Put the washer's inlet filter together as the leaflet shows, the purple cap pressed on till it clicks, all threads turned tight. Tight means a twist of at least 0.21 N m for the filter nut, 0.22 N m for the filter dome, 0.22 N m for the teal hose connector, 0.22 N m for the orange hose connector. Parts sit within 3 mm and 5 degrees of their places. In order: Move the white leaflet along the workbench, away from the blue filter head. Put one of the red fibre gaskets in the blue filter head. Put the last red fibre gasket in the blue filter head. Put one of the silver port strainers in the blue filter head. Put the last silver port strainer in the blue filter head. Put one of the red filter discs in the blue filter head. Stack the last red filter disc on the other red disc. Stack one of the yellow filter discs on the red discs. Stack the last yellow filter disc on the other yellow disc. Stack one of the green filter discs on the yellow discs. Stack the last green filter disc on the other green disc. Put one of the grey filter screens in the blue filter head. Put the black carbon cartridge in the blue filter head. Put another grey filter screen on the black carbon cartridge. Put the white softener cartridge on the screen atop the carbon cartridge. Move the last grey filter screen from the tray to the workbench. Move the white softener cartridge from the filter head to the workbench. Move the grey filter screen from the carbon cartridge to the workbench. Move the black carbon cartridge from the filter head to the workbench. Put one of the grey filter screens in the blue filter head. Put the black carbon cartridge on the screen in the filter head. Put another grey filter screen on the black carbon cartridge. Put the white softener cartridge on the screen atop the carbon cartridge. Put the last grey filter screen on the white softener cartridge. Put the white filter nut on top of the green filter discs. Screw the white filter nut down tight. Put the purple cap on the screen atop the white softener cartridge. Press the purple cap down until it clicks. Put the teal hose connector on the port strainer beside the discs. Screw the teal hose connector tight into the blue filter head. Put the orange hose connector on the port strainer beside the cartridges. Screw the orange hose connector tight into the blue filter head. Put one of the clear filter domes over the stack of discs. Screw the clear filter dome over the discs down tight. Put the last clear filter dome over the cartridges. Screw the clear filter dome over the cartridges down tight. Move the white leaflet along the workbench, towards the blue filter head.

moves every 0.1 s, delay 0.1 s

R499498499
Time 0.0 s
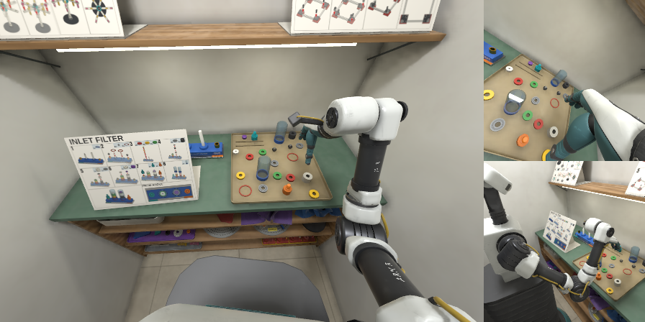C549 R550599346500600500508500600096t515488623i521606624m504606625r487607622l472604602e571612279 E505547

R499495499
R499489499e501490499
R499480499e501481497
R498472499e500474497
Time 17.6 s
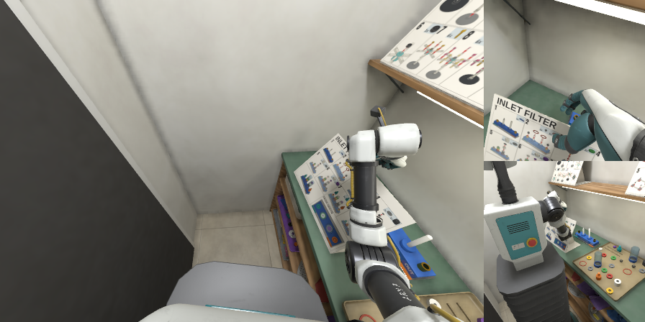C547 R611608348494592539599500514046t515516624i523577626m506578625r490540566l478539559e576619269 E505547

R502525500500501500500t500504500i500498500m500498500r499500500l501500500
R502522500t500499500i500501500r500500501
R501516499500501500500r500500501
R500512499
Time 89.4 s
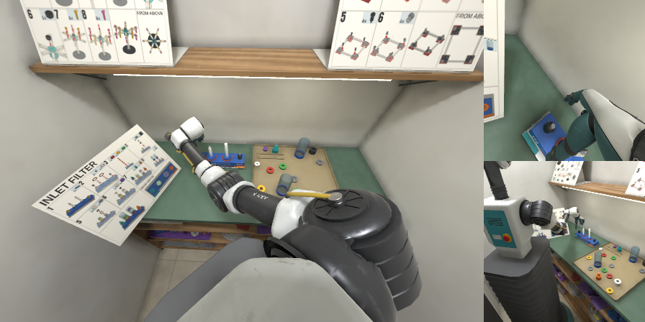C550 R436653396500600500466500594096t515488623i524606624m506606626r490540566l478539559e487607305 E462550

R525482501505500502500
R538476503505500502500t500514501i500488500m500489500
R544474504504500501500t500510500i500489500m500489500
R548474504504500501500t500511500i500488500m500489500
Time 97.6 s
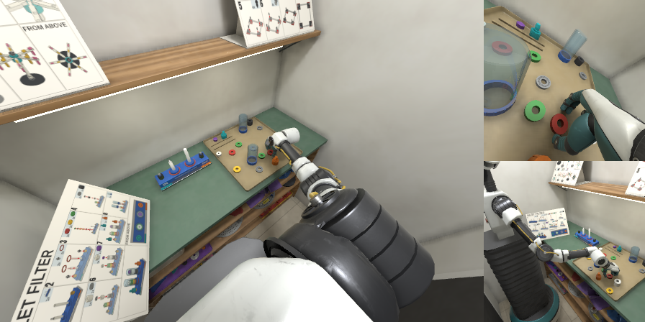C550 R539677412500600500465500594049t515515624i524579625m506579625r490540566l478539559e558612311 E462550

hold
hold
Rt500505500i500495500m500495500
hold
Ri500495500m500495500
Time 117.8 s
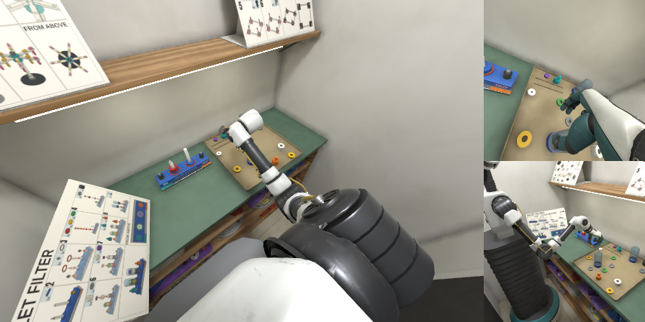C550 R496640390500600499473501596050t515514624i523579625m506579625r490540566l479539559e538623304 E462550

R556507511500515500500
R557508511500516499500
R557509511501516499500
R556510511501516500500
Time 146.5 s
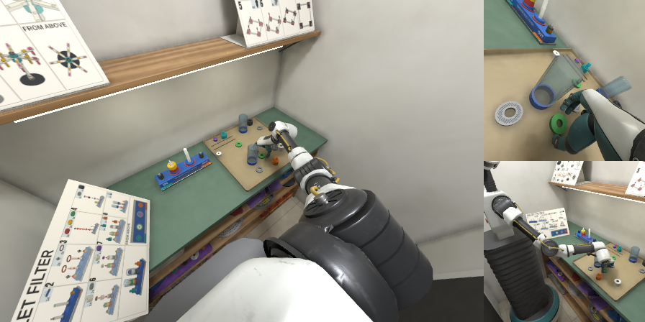C550 R525676405500600500412500548050t515514624i524579626m507579626r490540566l478539560e552607318 E462550

R499501498500501500500
hold
hold
Rm499500499
hold
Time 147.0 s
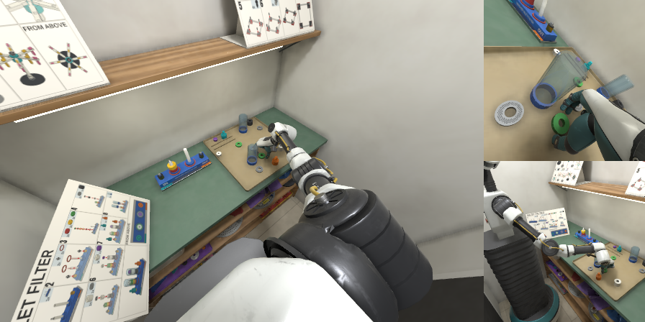C550 R525678405500600500413500549050t515514624i524579626m506578625r490540566l478539560e551608319 E462550

R500498499t500505500i500495500m500494500
Rm500495500
Rt500505500i500494500m500495500
Rt500504500i500494500m500495500
Rt500504500i500494500m500495500
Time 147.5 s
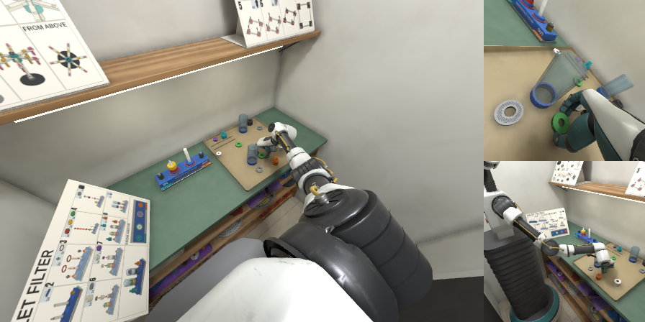C550 R525678405500600500413500549039t515519625i524574626m506573625r490540566l478539560e551607319 E462550

Rt500504500i500494500m500495500
Rt500501500i500498500m500499500
Rt500506499i499497499m500498499r500500498l501500499
R500494498t501507499r500500497l501500497
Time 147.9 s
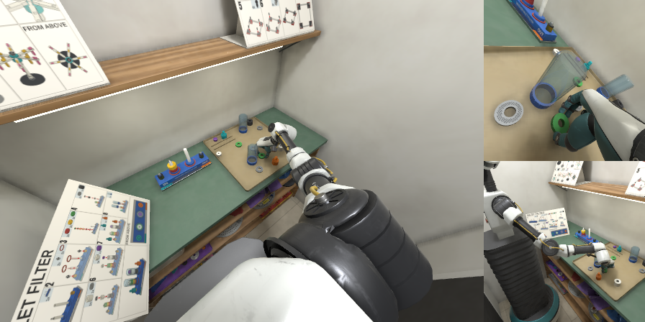C550 R525677405500600500413500549035t515520625i524570626m506570626r490540566l478539560e551607319 E462550

R499485498501500500500t501509499i499495499m500497499
R494478504503500501500r500500497l500500497
R485477514505500502500t500507499m500496499r500500497
R475478525506500502500l500501498
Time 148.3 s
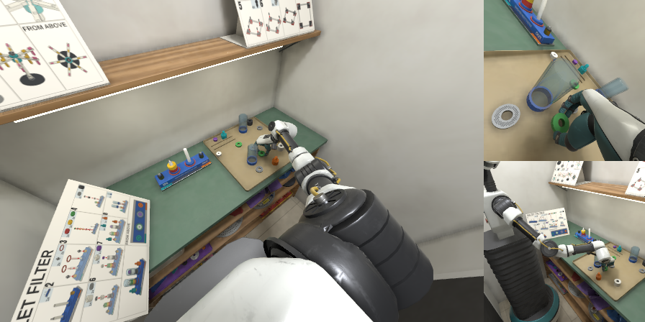C550 R523671408499600503413497549034t515521625i524570626m506570625r490540562l479539556e552607319 E462550

R467478532506500502500
R462477533507500502500r500501498l500501499
R460476531507500502500
R457474524508500502500
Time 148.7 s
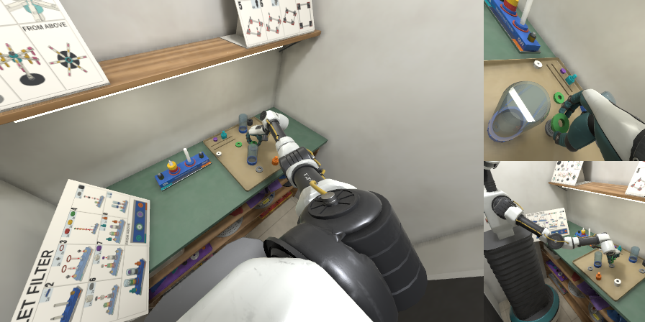C550 R511665419496599511413491549034t515521625i524570626m506569625r490541560l478540554e540602325 E462550

R455472515508500503500
R459474502508500502500
R467478490507500502500
R473483480506500502500
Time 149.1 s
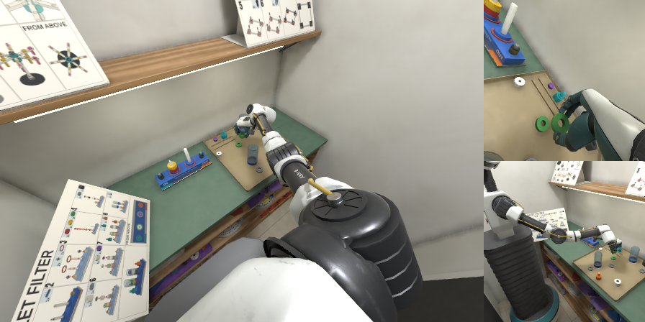C550 R494655425493598521413484547034t515521625i524570626m506569625r490541559l478540554e530599328 E462550

R476485474506500503500
R477486465506500503500
R478487456506500503500
R480490448506500503500
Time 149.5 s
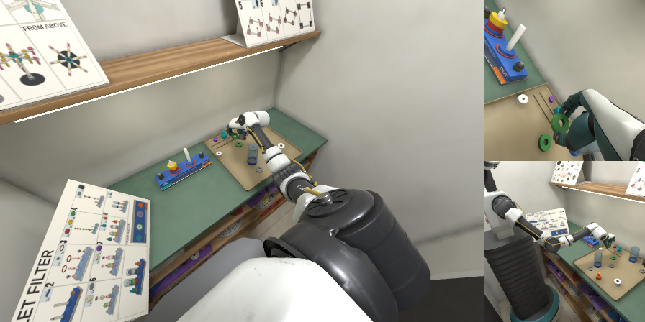C550 R484649412489595530414476546034t515521625i524570626m506569625r490541559l478540554e538615314 E462550

R483495447507500503500
R488503453507500503500
R491509464506500503500
R495508479504500502500
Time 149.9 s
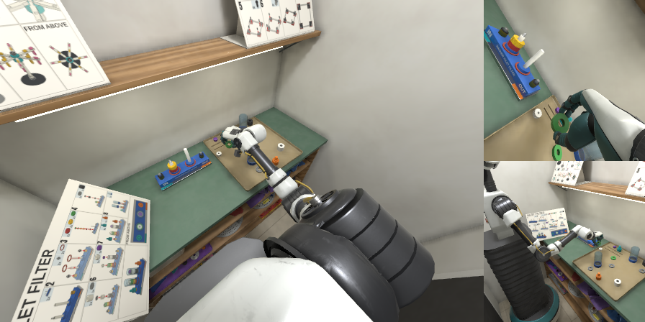C550 R479649396486592537415469544034t515521625i524570626m506569625r490541559l478540554e544623302 E462550

hold
hold
hold
hold
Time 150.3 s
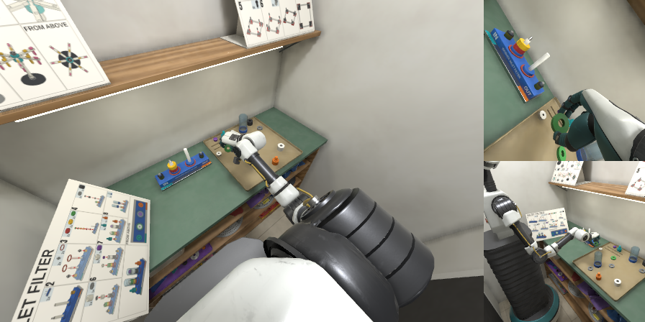C550 R478651393485591540416467543034t515521625i524570626m506569625r490541559l478540554e545626297 E462550

hold
R500499499
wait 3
B500497504
B498490514
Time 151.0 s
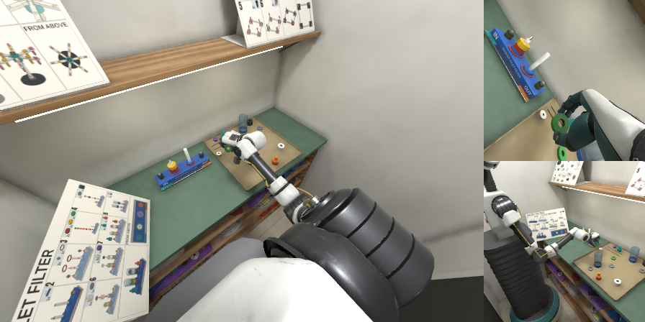C550 R479651393485591540416467543034t515521625i524570626m506569625r490541559l478540554e546626297 E462550

B497481528
B496473541
B496466551
B495462556
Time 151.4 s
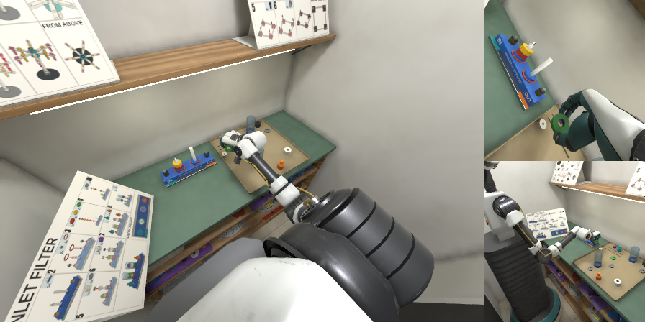C550 R479651394485591540416467543034t515521625i524570626m506569625r490541559l478540554e547626296 E462550

B495460559
B495460560
B496464554
B496469546
